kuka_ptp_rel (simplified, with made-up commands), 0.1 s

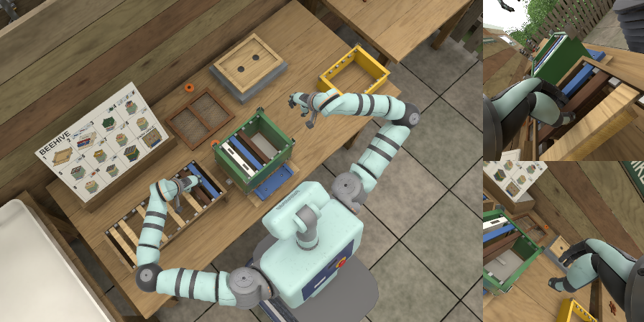R joints 83 106 -30 127 130 -102 83, 427 -300 384, 0 0 -100, 100 0 0, 34, tips 13 16 104, 18 62 105, 3 63 105. L joints 80 64 -65 98 -81 65 112, 521 123 147, 0 -9 -100, 0 100 -9, 17, tips 13 -25 104, 17 -55 105, 3 -55 105. Torso joints 157. Base. Camera 48 284 1740, 26 -22 -94, -66 -75 -1

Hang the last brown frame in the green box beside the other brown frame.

R: PTP_REL {A1 -0.01, A2 0.06, A3 0.01, A4 0.02, A5 0.01, A6 0.05, A7 -0.03}
R: GRIP(34.6)
L: PTP_REL {A1 0.93, A2 0.44, A3 0.31, A4 0.25, A5 0.26, A6 0.88, A7 0.33}
L: GRIP(2.5)
